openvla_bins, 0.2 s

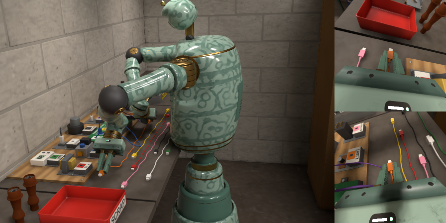R -91 40 1857, 19 31 93, 98 3 -21, 15. L -235 210 1295, -17 80 -57, -97 -5 22, 15. Base. Camera 641, -4 -95 -31

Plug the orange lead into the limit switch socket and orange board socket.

125 108 117 110 128 132 0 107 92 135 147 128 124 0 128 128 128
